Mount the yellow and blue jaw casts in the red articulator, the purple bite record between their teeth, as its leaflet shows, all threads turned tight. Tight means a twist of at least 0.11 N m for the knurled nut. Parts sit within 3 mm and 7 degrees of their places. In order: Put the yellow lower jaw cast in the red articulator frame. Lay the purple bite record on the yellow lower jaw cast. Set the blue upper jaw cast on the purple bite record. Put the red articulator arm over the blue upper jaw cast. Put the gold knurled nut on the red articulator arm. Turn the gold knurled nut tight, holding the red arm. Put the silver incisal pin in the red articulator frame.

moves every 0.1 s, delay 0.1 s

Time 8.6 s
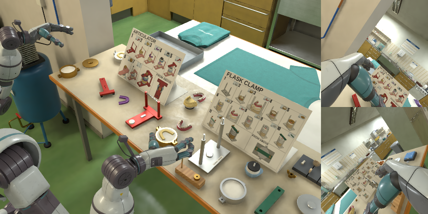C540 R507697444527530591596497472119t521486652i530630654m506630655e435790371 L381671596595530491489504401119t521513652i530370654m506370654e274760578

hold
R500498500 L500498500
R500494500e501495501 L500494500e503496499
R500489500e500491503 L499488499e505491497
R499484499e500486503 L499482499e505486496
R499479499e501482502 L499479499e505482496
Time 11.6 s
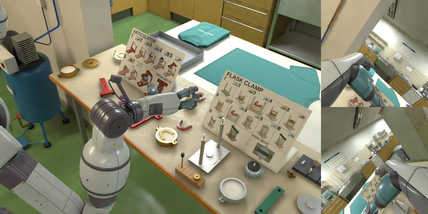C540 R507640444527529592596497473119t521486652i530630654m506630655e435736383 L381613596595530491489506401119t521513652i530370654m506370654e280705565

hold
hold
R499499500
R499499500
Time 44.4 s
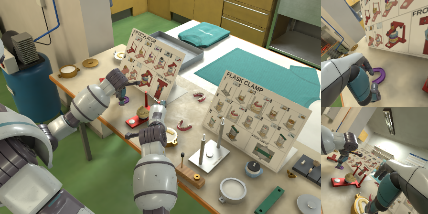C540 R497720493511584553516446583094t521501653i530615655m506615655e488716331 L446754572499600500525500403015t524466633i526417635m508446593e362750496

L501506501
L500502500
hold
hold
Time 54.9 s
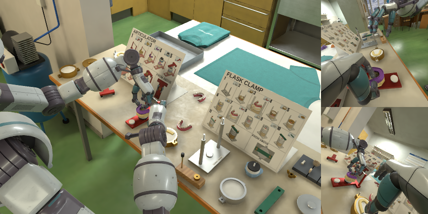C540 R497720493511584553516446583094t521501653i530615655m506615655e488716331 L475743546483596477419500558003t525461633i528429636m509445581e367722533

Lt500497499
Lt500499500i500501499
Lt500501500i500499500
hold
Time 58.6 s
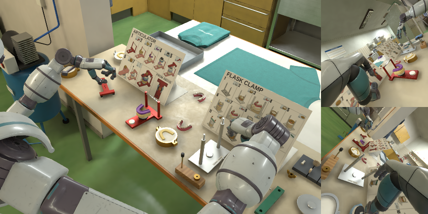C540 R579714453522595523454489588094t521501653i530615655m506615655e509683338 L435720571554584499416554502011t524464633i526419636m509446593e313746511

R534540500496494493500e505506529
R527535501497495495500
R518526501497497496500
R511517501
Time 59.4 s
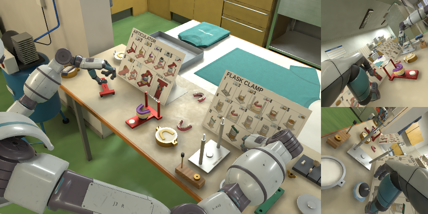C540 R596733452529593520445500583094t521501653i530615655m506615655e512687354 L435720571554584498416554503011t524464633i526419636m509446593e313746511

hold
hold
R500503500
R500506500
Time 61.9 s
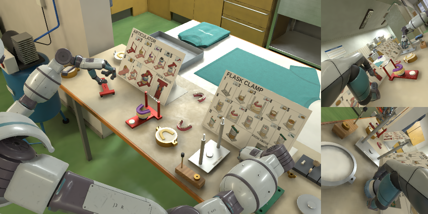C540 R596752453529593521444499583066t522514653i530599655m506600655e509694357 L435720571554584498416554502011t524464633i526419636m509446593e313746511

R500500500t501518499i500497499m500500499
Rt501521499i500490499m500496499
Rt501517499m500494499
Rt500517499i499486499m500491499
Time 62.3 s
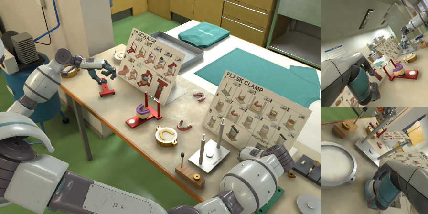C540 R596752453530593521444499583064t522516653i530600654m506601655e509694357 L435720571554584498416554503011t524464633i526419636m509446593e313746511

Rt500517498
hold
Rt501519498
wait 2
Lt500504504i499495506m500500505
Lt500517516i499480517m499496525
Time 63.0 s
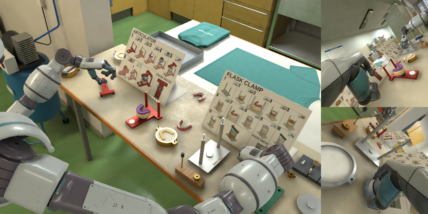C540 R595752453530593521444499583063t522515653i530598655m505600655e509694357 L435720571554584498416554502011t524464633i526419636m509446593e313746511

Lt499533520i500462518m497469551
Lt499539513i503463510m497441552
Lt499530503i506473500m499431533
Lt498516499m500461512
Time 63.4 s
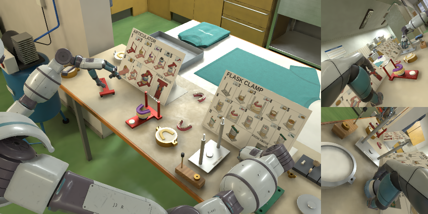C540 R595752453530593521444499583063t522515653i530598655m505600655e509694357 L435720571554584498416554502075t524496654i525382655m506418644e313746511

Lt498508499m500479501
Lt499504499m500492499
hold
Lt500497501i500506502m500501500
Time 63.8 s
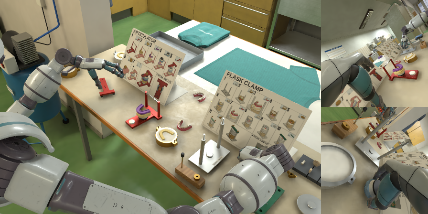C540 R595752453530593521444499583063t522515653i530598655m505600655e509694357 L435720571554584498416554502119t521513652i530370653m506373655e313746511

R500497500t500519498 Lt500493501i500510501m500507500
R500493500 L500499499t500490501i500512501m500510500
R499483499e502491493 Lt500490500i500511500m500511500
R497474499 Lt500490500i500510500m500510500
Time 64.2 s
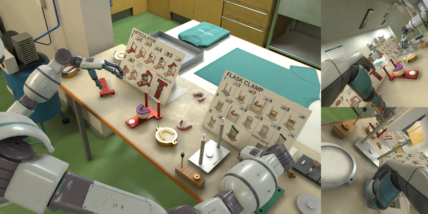C540 R595751453530593521444499583063t522515653i530598655m505600655e509694357 L435720571554584498416554502107t522506653i530381655m506377654e313746511

R493462498 Lt499490500i500511500m500511500
R489458497500501500500 Lt500489500i500511500m500511500
R485452498 Lt500489500i500511500m500511500
R481450499500501500500 Lt500489500i500511500m500511500
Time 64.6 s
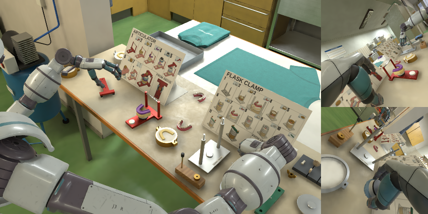C540 R593737453530593521445500583063t521515653i530598655m505600655e510689351 L435720571554584498416554502081t521494653i530394655m506391654e312746511

R477451503500501501500e502483481 Lt500489500i500505500m500511500
R474454505 Lt500491500i500505500m500505500
R470458509500501501500 Lt500498500m500504500
R467461512 Lt500498500
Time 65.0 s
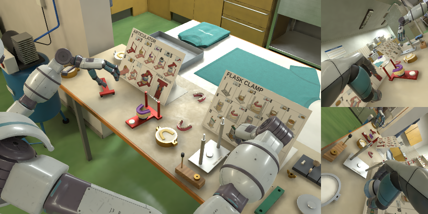C540 R584718453531593520446500584063t521515653i530598655m505600655e511683343 L435719571554584498416554502057t521481653i530404655m506404655e313746511

R464465515500501501500 Li500502500m500502500
R462469518501501501500 Lt500499500i500501500
R460473521501501500500 Lt500499500i500499500
R458476523500501500500e502494501 Li500499500
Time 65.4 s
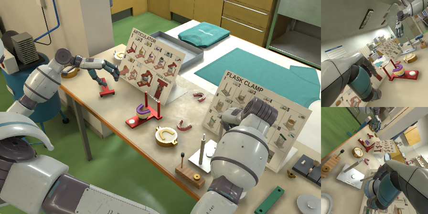C540 R570703459531593519448500585063t521515653i530598655m505600655e511679340 L435719571554584498416554502053t521479653i530407655m506406654e313746511

R456480525500501501500e503495505
R455484527500501501500
R455489529500501501500
R454491531501501500500
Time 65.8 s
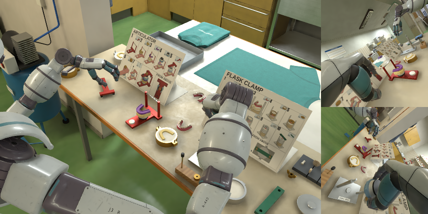C540 R553695469531593518449500586063t521515653i530598655m505600655e512678341 L435720571554584498416554502053t521479653i530406655m506406654e312746511

R454495532501501500500
R453498532500501500500
R454501533500501501500t499519498m501493499
R455503533e502507527
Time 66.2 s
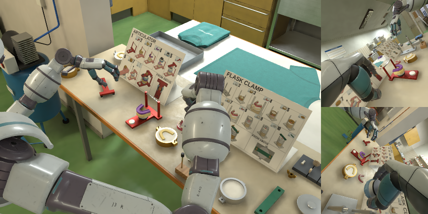C540 R534693482532593518451500587063t521515653i530598655m505600655e513680350 L435719571554584498416554502053t521479653i530406655m506406654e312746511

R458506533501501500500e501507528
R459508532500501500500
R459511533500501500500 L500500500
R460513534501501500500
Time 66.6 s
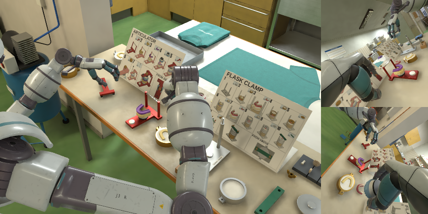C540 R516695496532593517453500588063t520515653i530598655m506600655e514684362 L435719571554584498416554503053t521479653i530406655m506406654e313746511

R461516534501501500500
R462518534
R463521535500501500500
R464524536500502500500
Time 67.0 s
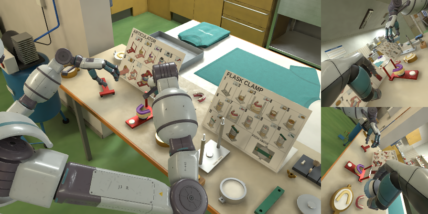C540 R501702510532593516454500589063t520515653i530598655m506600655e512690376 L435719571554584498416554502053t521479653i530406655m506406654e313746511

R466527535
R469529534501501500500
R472532533501501500500t501519498e486516529
R475534532
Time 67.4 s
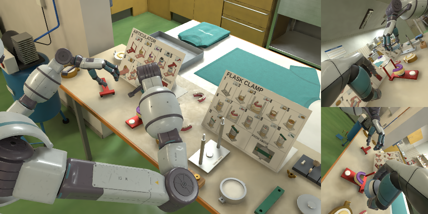C540 R487713525532593515456500590063t520515653i530598655m506600655e507697391 L435719571554584498416554502053t521479653i530406655m506406654e313745511

R480533529500501499500
R484531525
R490523518
R494515511501500500500
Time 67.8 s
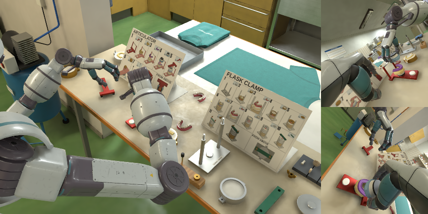C540 R478726537533593514458501591063t520515653i530598655m506600655e501703402 L435720571554584498416554502053t521479653i530406655m506406654e312745511

R498507505
hold
hold
Rt502519498
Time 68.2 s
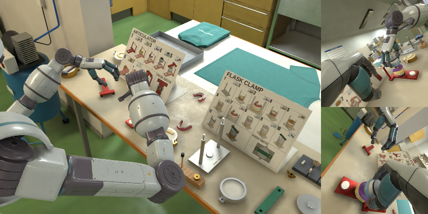C540 R477730540533593515458500591063t520515653i530598655m506600655e499706404 L435719571554584498416554503053t521479653i530406655m506406654e313745511

hold
hold
R501500500
R501502500500500501500
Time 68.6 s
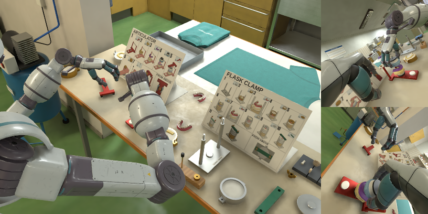C540 R477730540533593515458500591063t521515653i530598655m506600655e499706404 L435719571554584498416554502053t521479653i530406655m506406654e313745511

R501503501
R501504502500500501500
R501504503500500501500
R501505502500500502500
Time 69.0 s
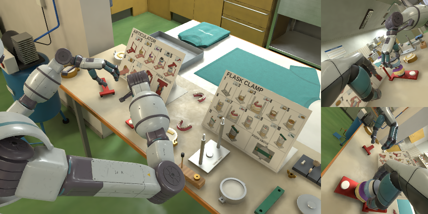C540 R477732541532594515458500591063t521515653i530598655m506600655e499706404 L435719571554584498416554502053t521479653i530406655m506406654e313745511

R501505502
R500505501501500501500
R499505500
R500505499
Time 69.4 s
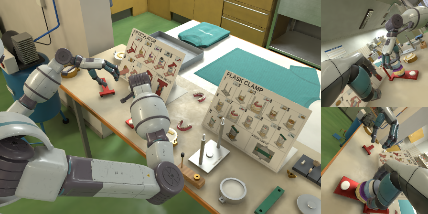C540 R477734542530594516458498591063t521515653i530598655m506600655e498707404 L435719571554584498416554502053t521479653i530406655m506406654e313745511

R500504500
R500504500
R500503501
R500502500
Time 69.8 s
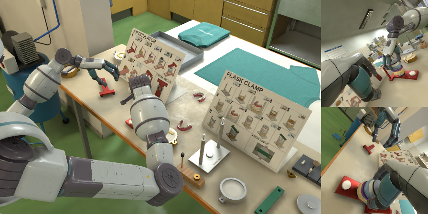C540 R477736542530594516458498591063t521515653i530598655m506600655e498708403 L435719571554584498416554503053t521479653i530406655m506406654e313745511

hold
R500500500
hold
hold
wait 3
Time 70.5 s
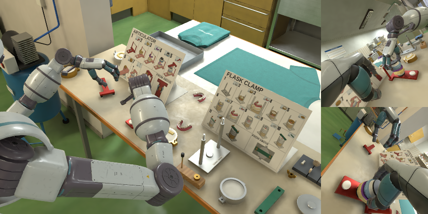C540 R477736542530594516458498591064t521515653i530598655m506600655e498708403 L435719571554584498416554502053t521479653i530406655m506406654e313745511

Rt501515499i500491499m501494499
Rt501506500i500496500m500498500
Rt500499500i500501500m500501500
hold
Ri500501500m500501500
Rt500499500i500501500m500501500
Rt500498500i500503500m500503500
Rt500494500i499508500m500506500
Ri500507500
Rt501497500i500504500m500503500
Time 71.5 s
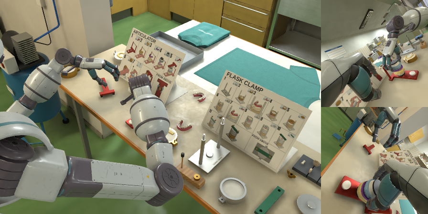C540 R477736542530594516458498591073t521511654i530603655m506605655e498708403 L435719571554584498416554502053t521479653i530406655m506406654e313745511

Rt501500500
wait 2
R500497500 L498501505501499502500
R500493500 L495502511502497504500
R501485500 L491504520504493508500
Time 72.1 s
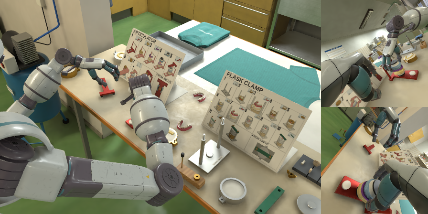C540 R477736542530594516458498591079t522509653i530607655m506608655e498708403 L434720572554584499416554502053t521479653i530406655m506406654e312745512

R501480498 L488507528506491512500
R504474493501502502500 L485509535507489515500
R507472486502504504500 L484511539507488516500e495484520
R513471476504507506500 L484513539507487516500e498486519
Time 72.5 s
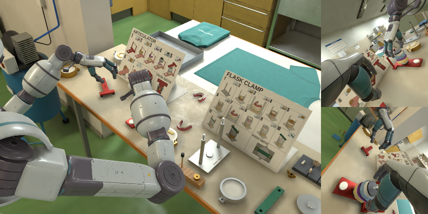C540 R478728540529594516459497591078t522509653i530607655m506608655e499705403 L429723583540591511409540496053t521479653i530406655m506406654e309740518

R517473468506508508500 L485513538507487517500e500485519
R521477461507509509500 L485517538506488518500e502485520
R523478457508510509500 L486516538506488517500
R524483454509511509500 L486518536505489516500
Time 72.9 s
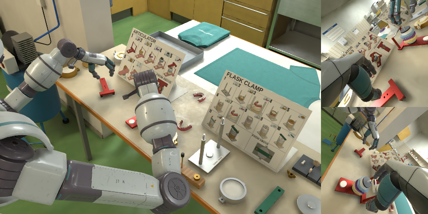C540 R484716529522595521469486594078t522509653i530607655m506608655e503705389 L422729600515596523404519482053t521479653i530406655m506406654e309734526

R524486453509511509500 L488516531504490514500
R525488452509510509500 L491512523503493510500
R525491451510510508500 L495509514502496506500
R525494451510511508500 L497504507501498503500
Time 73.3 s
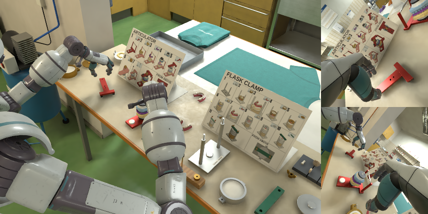C540 R493710510514594531486471595078t522509653i530607655m506608655e503706364 L416735613493596529405502469053t521479653i530406655m506406654e311729532

R524496451511511507500
R525498451511511507500
R525500451511510506500
R523500454510509505500
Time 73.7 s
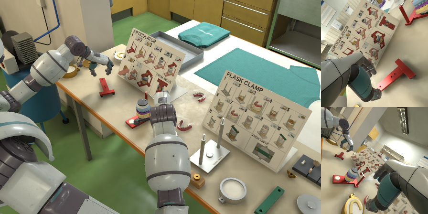C540 R503707491511590543504456590078t522509653i530607655m506608655e498705335 L415736615490595529405500468053t521479653i530406655m506406654e312729533

R520502460508508504500
R514502472505505502500
R509503483503503501500
R505502493
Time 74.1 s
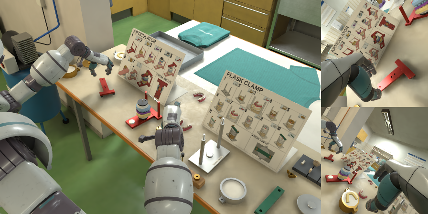C540 R511707475511584552516446583078t522509653i530607655m506608655e491698313 L415736614490595529405500468053t521479653i530406655m506406654e312729533

R502502498
hold
hold
hold
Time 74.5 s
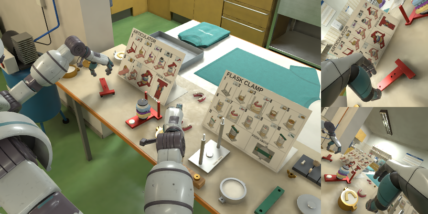C540 R512707473511584553517446582078t522509653i530607655m506608655e490696311 L415736615490595529405500468053t521479653i530406655m506406654e312729533

L501503499
L502508499
L503515498
L503519499
L503523498
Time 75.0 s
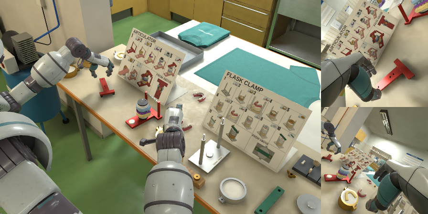C540 R512707473511584553517446582078t522509653i530607655m506608655e490696311 L416739614490595529405500468053t521479653i530406655m506406654e312730532

L503524499
L502523499
L501519499
L501513499
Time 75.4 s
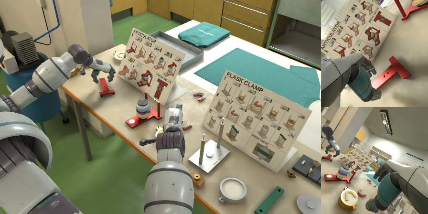C540 R512707473511584553517446582078t522509653i530607655m506608655e490696311 L417749614490595529405500467053t521479653i530406655m506406654e312732529

L500508500
hold
hold
L500500500
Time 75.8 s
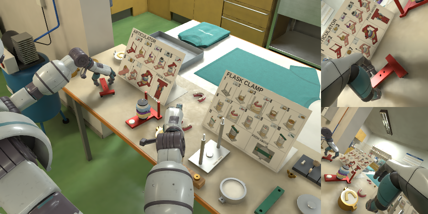C540 R512707473511584553517446582078t522509653i530607655m506608655e490696311 L417753614490595529405500468053t521479653i530406655m506406654e311733527

Lt500497500i500504500m500504500
Lt500493500i500507500m500507500
Lt500490500i500510500m500510500
Lt500489500i500511500m500510500
Lt500489500i500511500m500511500
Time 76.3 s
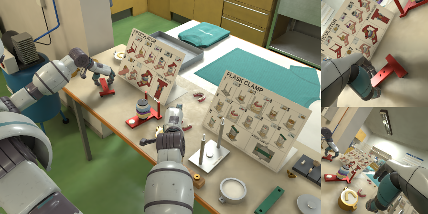C540 R512707473511584553517446582078t522509653i530607655m506608655e490696311 L417753614490595529405500468040t522473653i530412655m506413655e311733527

Lt500490500i500511500m500511500
Lt500496499i500504499m500501499
Lt501484495i500509496m500503497
R500500500 Lt503473491i500515494m500506496
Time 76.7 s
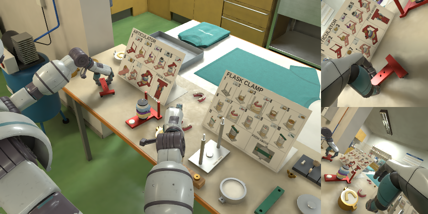C540 R512707473511584553517446582078t522509653i530607655m506608655e490696311 L417752614490595529405500468028t521468654i530420656m506420656e311733527

Lt503471490i499518494m500509496
Lt503471490i499520493m501511496
hold
Lt503472491
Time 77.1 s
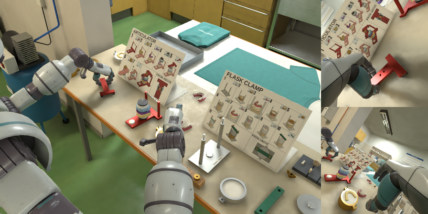C540 R512707473511584553517446582078t522509653i530607655m506608655e490696311 L417753614490595529405500468026t522465653i530419655m505419654e311733527

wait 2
Ri500501500m500498499
Rt500495500i498506500m500485495
Rt500487500i495514500m501463478
Rt500481499i493519498m502455456
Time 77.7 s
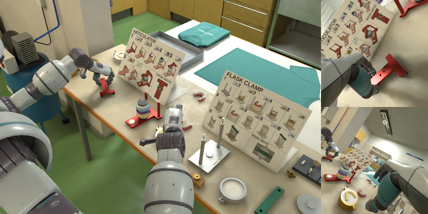C540 R512707473511584553517446582078t522506654i529611655m506597652e490696311 L417753614490595529405500468026t522466653i530420654m506419654e311733527

Rt500483498i494512498m502466452
Ri496508498m502484466
Rm501495486
Rm501498492
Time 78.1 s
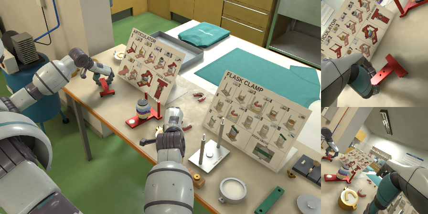C540 R512707473511584553517446582084t521487652i522629653m508555600e490696311 L417753614490595529405500468026t522466653i530420654m506419654e311733527

Rm500500494
Rm500500496
hold
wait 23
R500499500t500508501i500497501 L500496500
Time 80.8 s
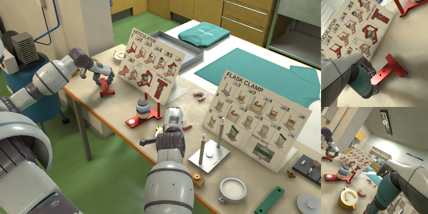C540 R512707473511584553517446582085t521487652i521630653m508554593e490696311 L417753614490595529405500468026t522466653i530420654m506419654e311733527

Rt500512501i500494502 L500492500
Rt500514501i500491502 L499482500
Rt500512500i500489501 L498472501e503494507
Rt500511500i500489500 L497459503
